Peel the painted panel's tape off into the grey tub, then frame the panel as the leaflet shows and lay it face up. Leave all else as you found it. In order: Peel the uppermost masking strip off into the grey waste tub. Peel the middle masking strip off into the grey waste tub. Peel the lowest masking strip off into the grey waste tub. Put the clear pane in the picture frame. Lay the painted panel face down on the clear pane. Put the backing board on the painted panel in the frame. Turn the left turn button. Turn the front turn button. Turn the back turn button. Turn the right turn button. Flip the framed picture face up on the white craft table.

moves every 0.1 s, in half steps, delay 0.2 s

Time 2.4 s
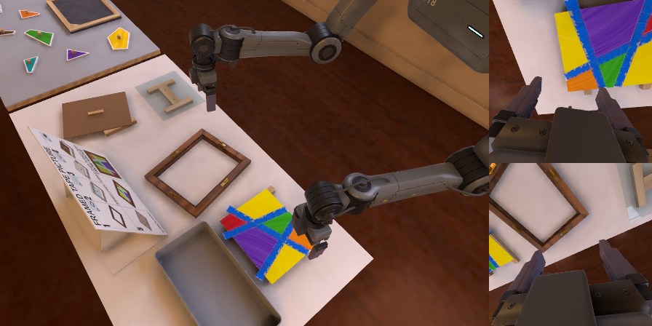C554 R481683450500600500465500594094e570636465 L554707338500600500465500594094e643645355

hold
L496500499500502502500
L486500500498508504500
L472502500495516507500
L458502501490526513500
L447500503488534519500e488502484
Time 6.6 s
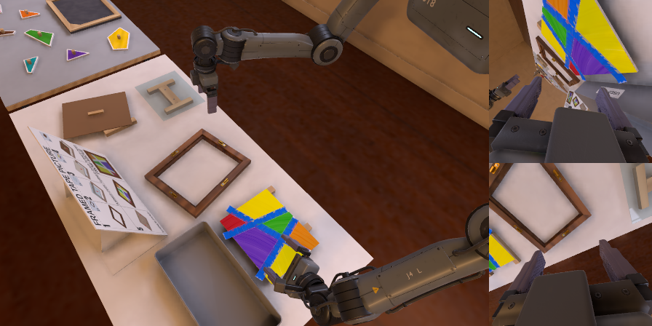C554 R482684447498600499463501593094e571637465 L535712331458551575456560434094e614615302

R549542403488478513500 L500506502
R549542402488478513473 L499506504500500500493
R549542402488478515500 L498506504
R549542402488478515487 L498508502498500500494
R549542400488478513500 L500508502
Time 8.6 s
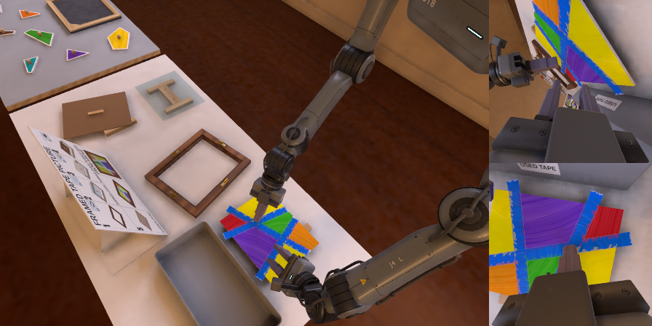C554 R524730364475587457414500550000e592641447 L534719333458551575456560434034e609620311

hold
L500498500
Re503514504 Le513502476
Re509528509 Le519506462
Re513536510 Le522510458
R500496498e513538510 Le524510459
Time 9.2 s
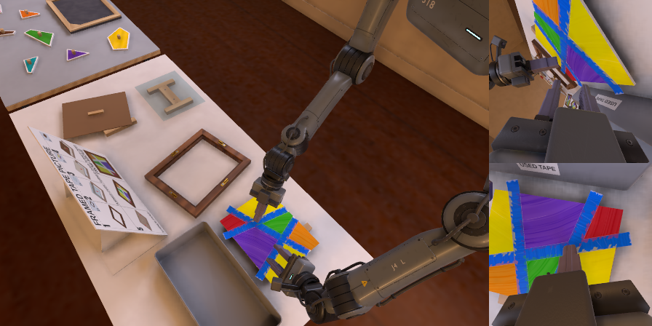C554 R524730364475587457414500551000e592642448 L534719333458551575456560433034e610620309

Re513540510 Le523512461
Re513542510 Le523514465
Re511540507 Le520516468
R500502500e509538505 L500500500e517516474
Re507532505 Le515514480
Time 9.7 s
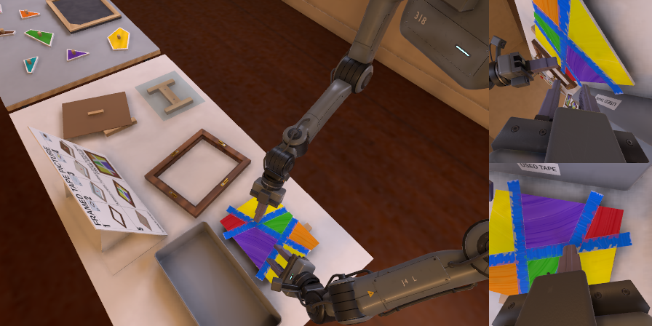C554 R524730364475587457414500551000e596653451 L534719332458552575456560433034e616623299

Re504524502 L500500500e510510485
Le505506491
hold
hold
hold
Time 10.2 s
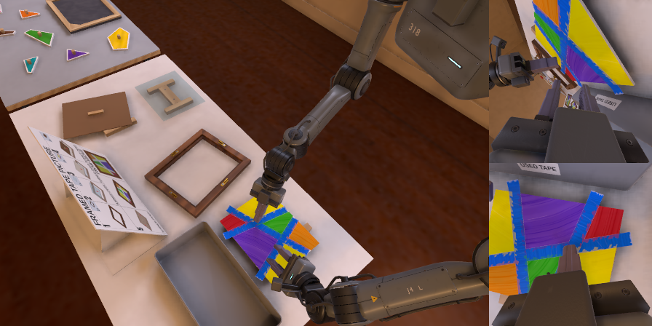C554 R524730364475587457414500551000e597660452 L534719332458552575456560433034e619626293

R498510502
R500518502
R503518508500498500500
R506512515
R512512530
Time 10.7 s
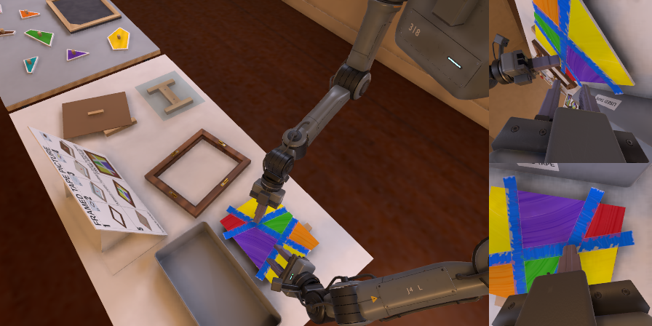C554 R524732364475587457414500550000e597660452 L534719332458551575456560434034e619626293

R520512545
R525512554
R526512552
R526512548
R523512543 L502504502
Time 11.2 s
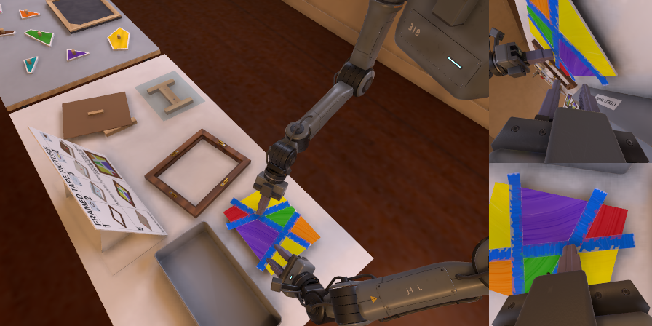C554 R527732372474586456413500550000e602662458 L534719332458551575456560434034e619626293

R514512530 L502524502
R508512515 L502540502
L500530502
hold
hold
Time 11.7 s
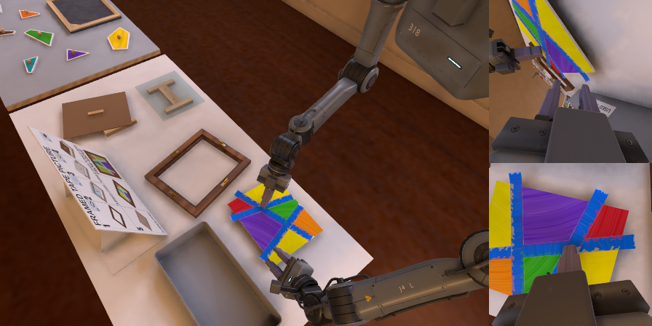C554 R530732378474586456413500550000e607663464 L534724332458551575456560434034e617629297

hold
hold
hold
L504502502
hold
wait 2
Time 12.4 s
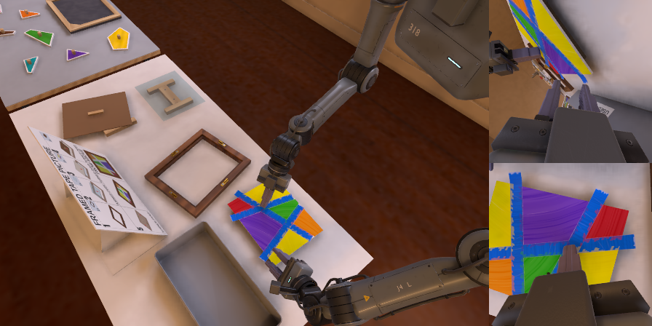C554 R530732378474586456413500550000e607663464 L534725332458551575456560434034e616629298

L492514501503500506500
L480526501505500511500
L478528511503500508500
L480524518501500506500
L483522522
L485518524
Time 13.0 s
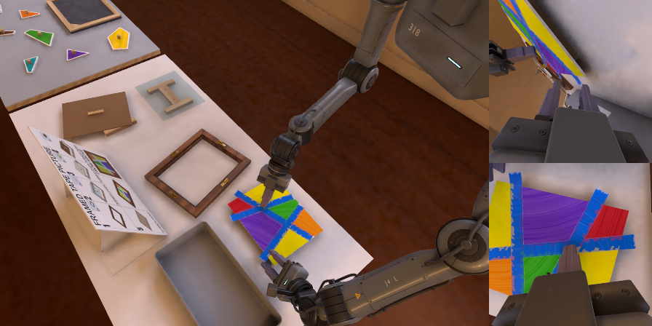C554 R530732378474586456413500550000e607663464 L531728332456548576453559435034e611634305

L492510515500500500500
hold
hold
L502500502500500500466
hold
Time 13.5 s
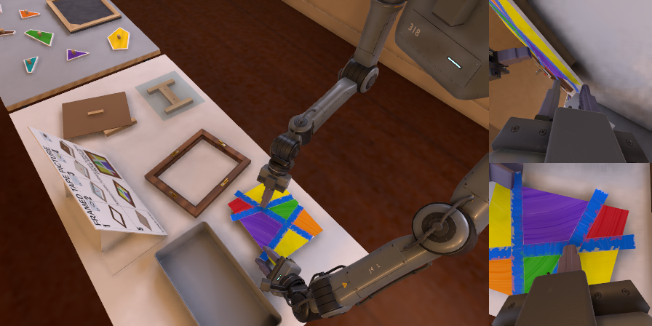C554 R530732378474586456413500550000e607663464 L527732337455546576451559435034e606637314

hold
hold
hold
hold
hold
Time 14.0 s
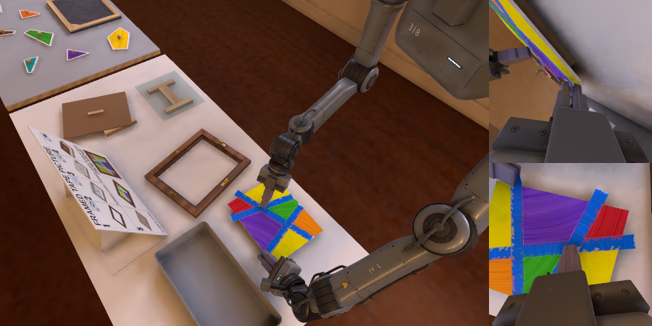C554 R530732378474586456413500550000e607663464 L527732337455546576451559436002e606637314

hold
L502488498
L506470503500498500500
L514458516500492500500
L525452527500486500500e590490431
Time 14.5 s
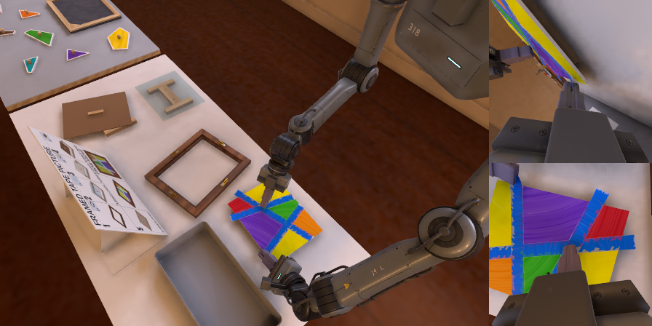C554 R530732378474586456413500550000e607663464 L528730338455546576451559436001e608636311

L537444541502482500500e610502444
L540436552502478500500e619506457
L545430556502476500500e613500466
L547426559502476500500
L547428561502476500500
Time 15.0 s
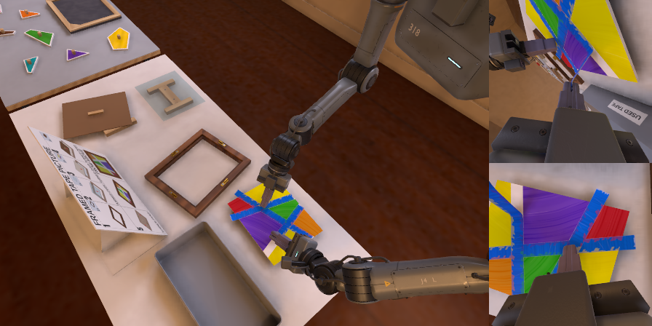C554 R530732378475586456413500550000e607663464 L536715347443546568463559429001e633634295

L546430562502474500500
L547430561504474502500
L549430561504476502500
L549430559502476500500
L547430559502474500500
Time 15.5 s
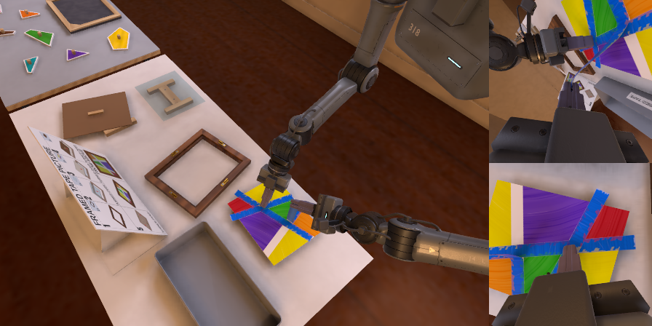C554 R530732378475586456413500550000e607663464 L548695363428545553480560422001e656631290

L540428550502472500500
L528426534502468500500
L497440492502468500500
L461466444502472500500
L436480415502476500500
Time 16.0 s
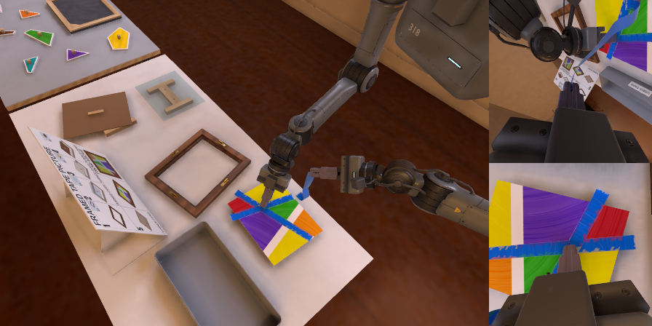C554 R530732378475586456413500550000e607663464 L558677374417544535499561421001e667634294

L431486408502476500500
L433488409502476500500
L433488411502478500500
L433488411500478500500
L435488411500478500500
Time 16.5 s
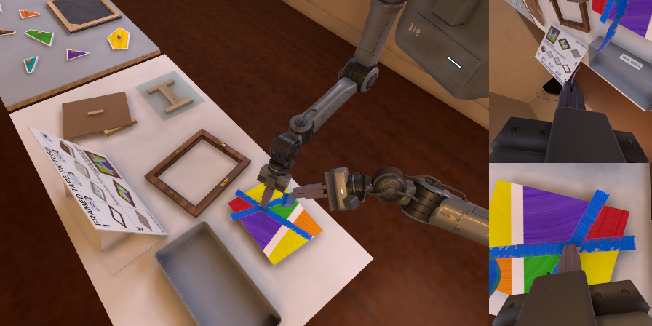C554 R530732378475586456413500550000e607663464 L541670351411544513520563425001e663633292

L435488411502478500500
L435488409502478500500
L435488409500478500500
L435488411500478498500
L435488411502478498500
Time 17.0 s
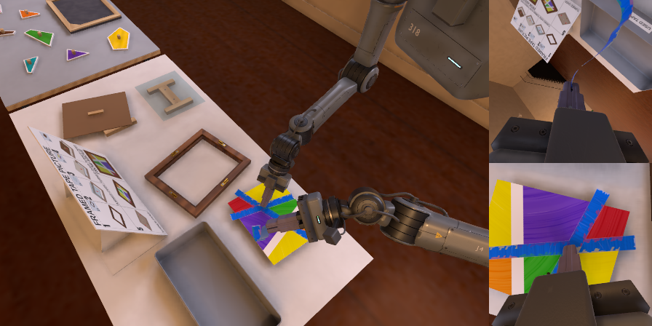C554 R530732378475586456413500550000e607663464 L524667328410543497533564430001e654632290

L435488411502478500500
L446512422500480500500
L457548440498484498500
L476580465497490496500
L492600487495496495500
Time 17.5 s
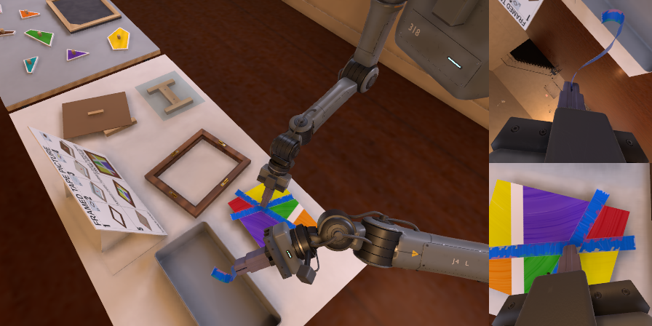C554 R530732378475586456413500550000e607663464 L506665304412544479546564439001e642634292

L502610500495500495500
L504612502494500497500
L504610501494500497500
L504610502495500495500
L502598502497500496500
